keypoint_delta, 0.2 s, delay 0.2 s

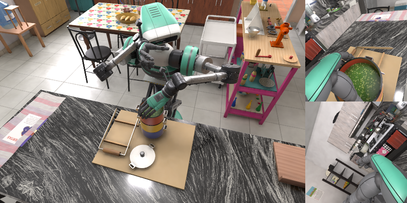R 17 445 713, 81 -12 -58, -58 -2 -81, 96, tips 15 -12 123, 21 106 124, 4 106 125, -13 107 122, -28 104 102. L -29 722 650, -18 95 24, 85 3 53, 96, tips 16 25 117, 22 -115 119, 4 -115 122, -13 -111 120, -28 -103 103. Base. Camera 922, -2 72 69, 100 3 0

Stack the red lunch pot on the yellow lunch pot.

R500500501 L500503501500500499500500499t497480506i498517505m501513502r503512503l500499499 B500500500
